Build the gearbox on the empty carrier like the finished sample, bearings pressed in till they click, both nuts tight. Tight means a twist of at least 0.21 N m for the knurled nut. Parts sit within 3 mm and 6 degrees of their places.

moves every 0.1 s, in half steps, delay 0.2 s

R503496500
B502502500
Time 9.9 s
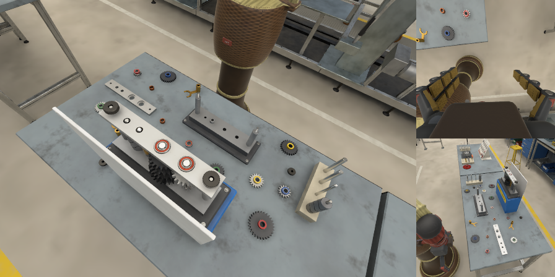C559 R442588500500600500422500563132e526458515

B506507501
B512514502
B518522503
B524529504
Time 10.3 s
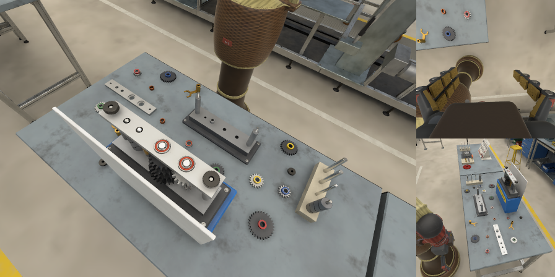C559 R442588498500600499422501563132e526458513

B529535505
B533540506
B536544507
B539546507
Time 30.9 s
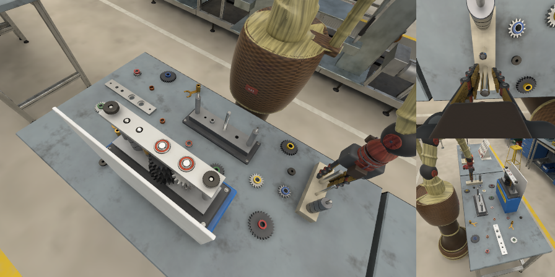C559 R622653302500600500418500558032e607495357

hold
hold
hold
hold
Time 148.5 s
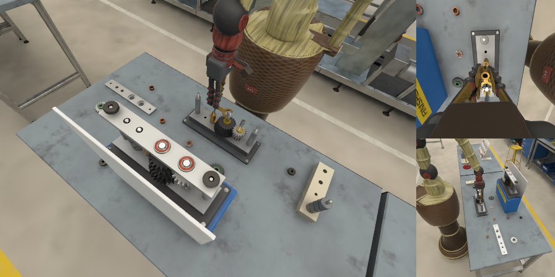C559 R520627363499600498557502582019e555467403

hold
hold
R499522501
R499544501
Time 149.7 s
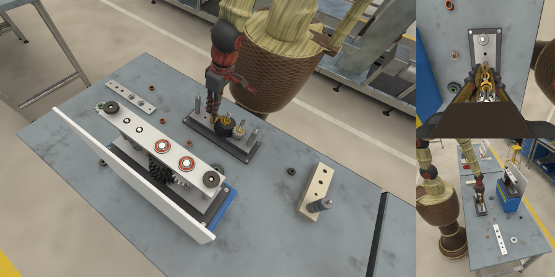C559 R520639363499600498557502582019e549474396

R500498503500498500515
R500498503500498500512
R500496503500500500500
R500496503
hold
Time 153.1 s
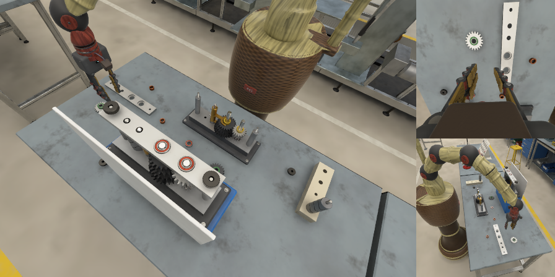C559 R417642379501600499557500582044e497507407

R437544513
R466540507
R490522502
R500504500
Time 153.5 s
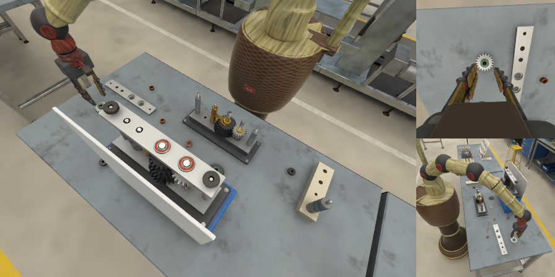C559 R399652382501600499557500582044e487526408

R503494500500500503500
hold
hold
R500496500
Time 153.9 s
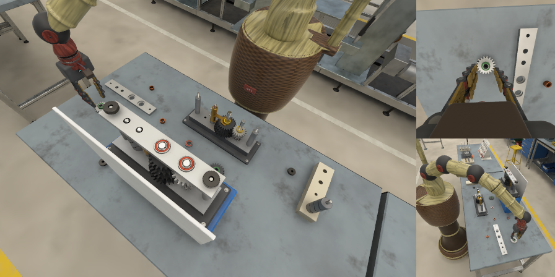C559 R399654382500600500557500582044e486530408

R501508501
R503530503
R504544504
R503540503
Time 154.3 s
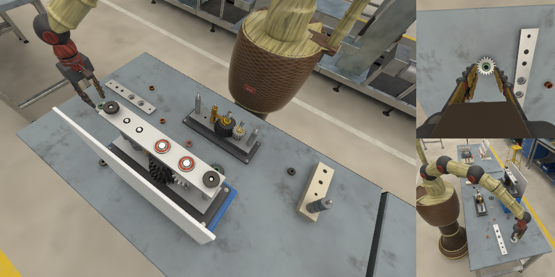C559 R398656382500600500557500582044e485531408

R501522501
R504506501
hold
hold
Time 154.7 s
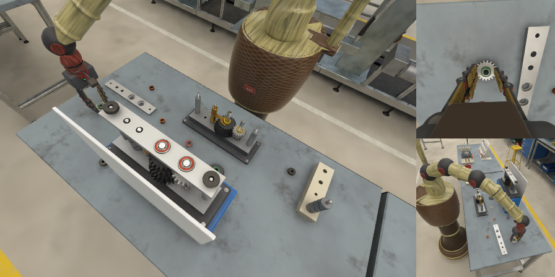C559 R398664382500600500557500582044e484537408

R503496500500500500460
R503496500500500500460
R503496500500500500460
R504496501
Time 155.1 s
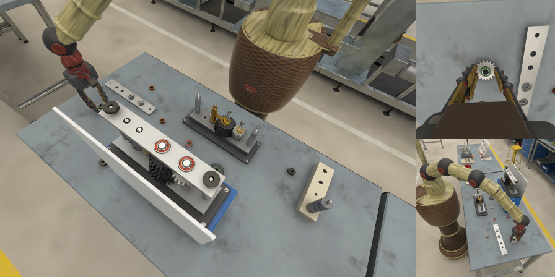C559 R398663382500600500557500582044e484537408

hold
R504496501500500500460
R504496501500500500465
hold
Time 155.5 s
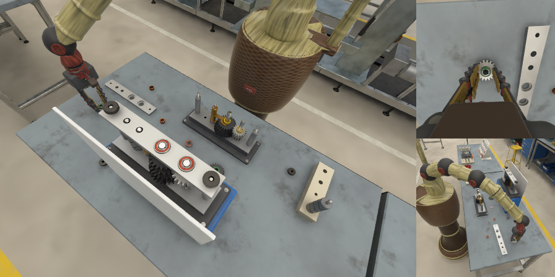C559 R398664382500600500557500582031e484537408

hold
hold
hold
hold
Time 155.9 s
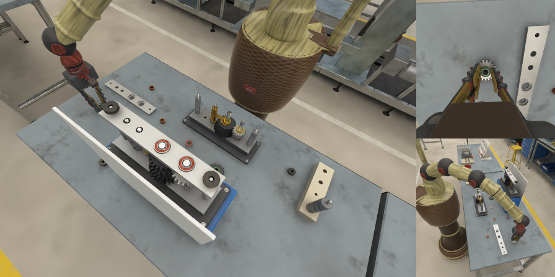C559 R398664382501600500557500582025e484537408

hold
hold
R506494500
hold
R506494500
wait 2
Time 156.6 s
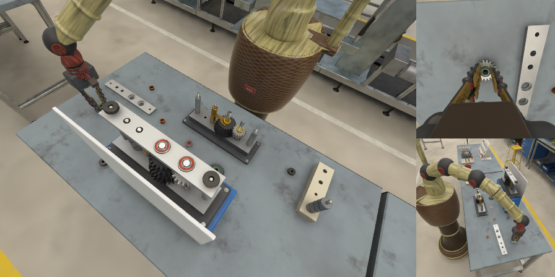C559 R399664382501600500557500582025e484537408

R507468498
R515442495
R542422487
R575426479
R596438471
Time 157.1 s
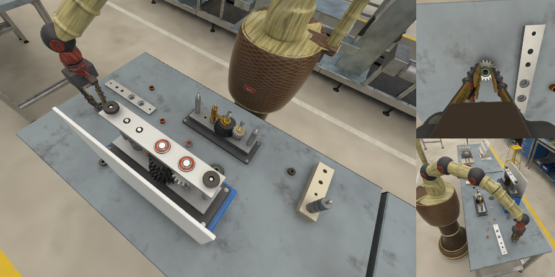C559 R400659382500600500557500582025e485531408

R602452468
R606466466
R605470468
R607472468
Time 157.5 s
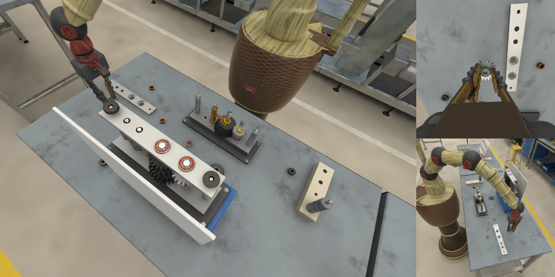C559 R418646376499600500557501582025e496511405

R609472469
R610472468
R609472466
R607472465
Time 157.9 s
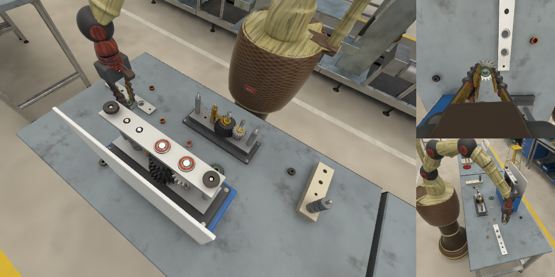C559 R440641370500600500558500582025e508497401

R607472468
R607472468
R607472468
R606472466
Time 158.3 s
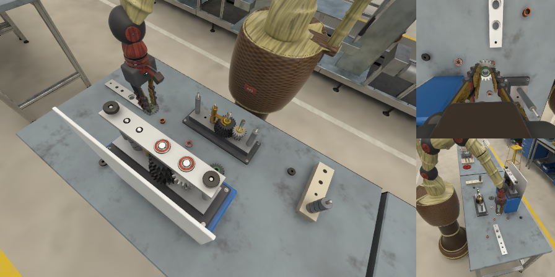C559 R462636363499600500557500582025e521487398

R607472468
R607472468
R607472468
R607474468
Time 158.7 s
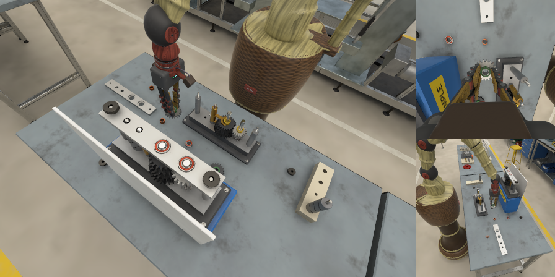C559 R485631356500600500557500582025e535478396

R606474466
R606472466
R606472466
R603474469
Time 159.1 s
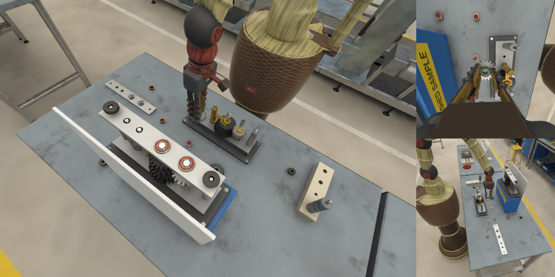C559 R507626349499600500558500582025e548472395

R596474471
R577478478
R553484483
R526490492
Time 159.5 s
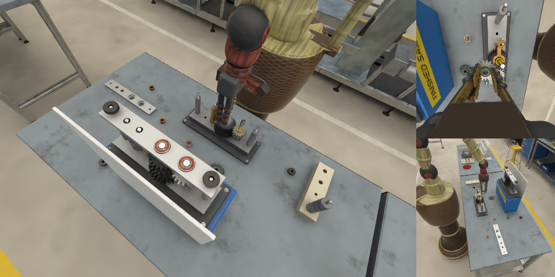C559 R529622342499600500558500582025e561467394

hold
hold
hold
hold
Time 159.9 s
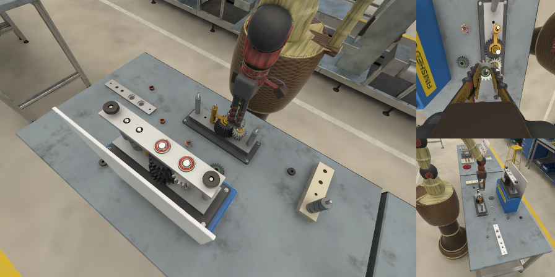C559 R537620340500600500557500582025e565466395

hold
R499496504
hold
hold
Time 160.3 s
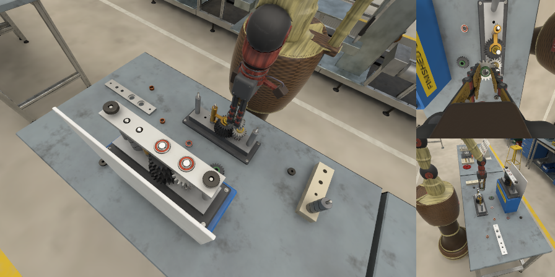C559 R537620340500600500557500582025e565466395

R497496503
hold
hold
R519500515
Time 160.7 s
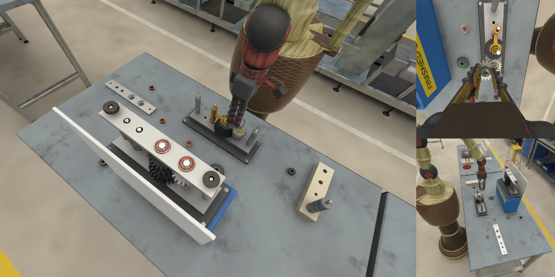C559 R536620340500600500557500582025e565466395

R537502525
R543506530
R535506527
R521510519
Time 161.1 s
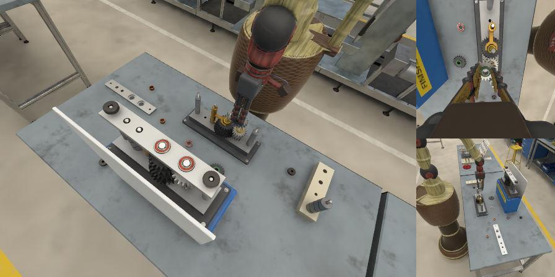C559 R541621343500600500557500582025e566465396

R506512508
R500512503
R499508501
R500506503
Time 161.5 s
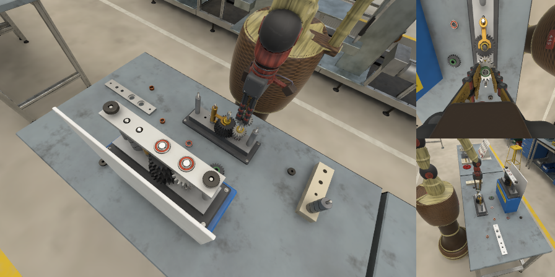C559 R545624346500600500558500582025e568466396

R502506504
hold
R500498503
hold
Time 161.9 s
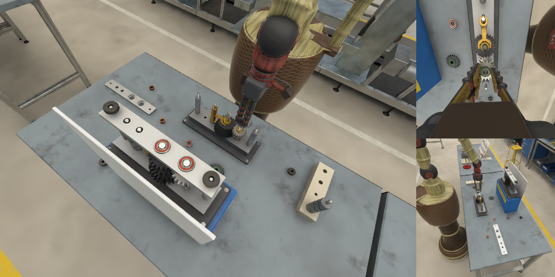C559 R545626345500600500557500582025e567467394

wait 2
R499516504
R497534503
R499540501
R499532501
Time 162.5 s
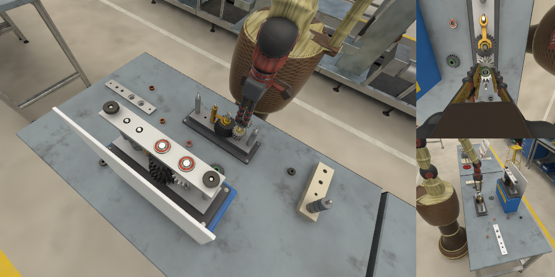C559 R545628345500600500557500582025e566468393

R500522503
R500514506
R500504506
hold
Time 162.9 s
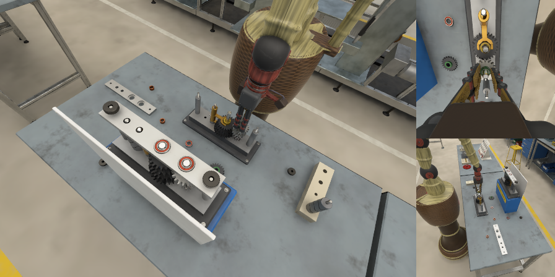C559 R545636345501600500558499582025e564473387

R499496501
hold
hold
hold
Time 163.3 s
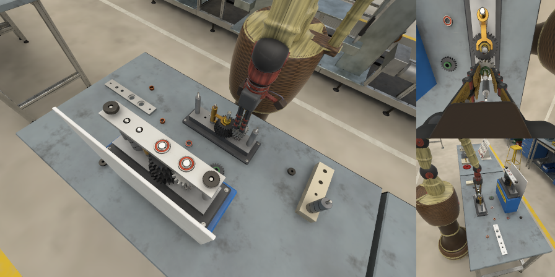C559 R545637345500600500558500582025e563473387

R500496503500500500514
R500496503500500500512
hold
hold
hold
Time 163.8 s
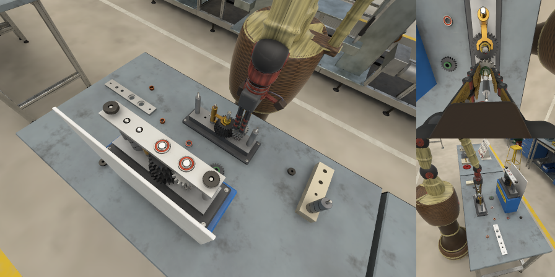C559 R545637345500600500557500582025e563474387

hold
hold
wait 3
R499472504
R499444501499500501506
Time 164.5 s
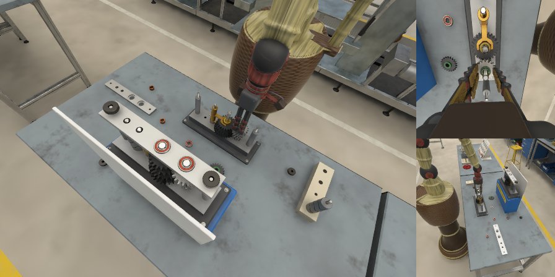C559 R545637345500600500557500582037e563473387

R491426486
R480434471
R460470443
R449512422
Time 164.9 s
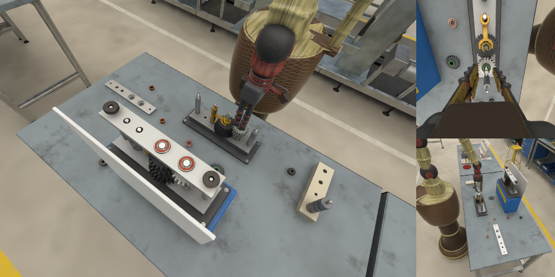C559 R544628344500600499557501582037e566468393

R445540415
R448548418
R454556429
R460564440
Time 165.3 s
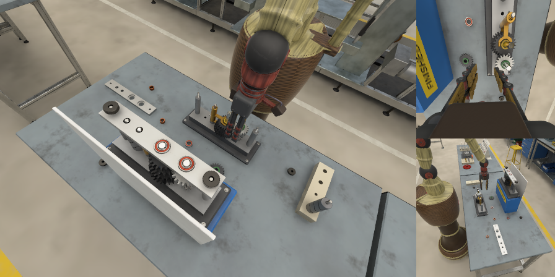C559 R535628329500600500557500582043e561473383

R468574452
R476580464
R485570481
R493552493
